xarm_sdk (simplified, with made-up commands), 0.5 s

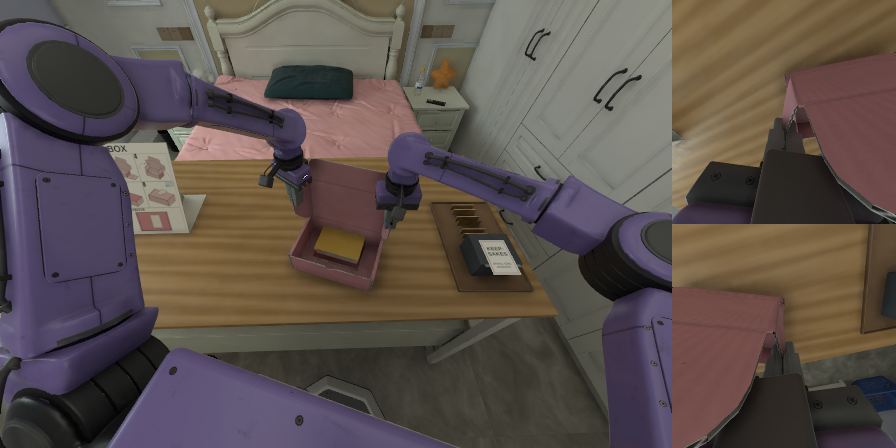R 538 -2 198, 0 0 -100, 25 -97 0, 6. L 547 263 199, 0 1 -100, -40 -92 -1, 6. Base. Head 16 52. Camera 122 21 684, 60 18 -78, 28 -96 0
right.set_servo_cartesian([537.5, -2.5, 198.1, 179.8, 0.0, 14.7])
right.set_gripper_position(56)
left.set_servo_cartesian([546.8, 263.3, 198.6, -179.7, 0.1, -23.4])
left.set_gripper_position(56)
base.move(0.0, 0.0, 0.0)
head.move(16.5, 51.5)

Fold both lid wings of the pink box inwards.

right.set_servo_cartesian([522.4, 18.4, 190.7, 180.5, -7.0, -6.6])
right.set_gripper_position(32)
left.set_servo_cartesian([536.8, 241.9, 194.9, -180.1, -2.9, -1.1])
left.set_gripper_position(32)
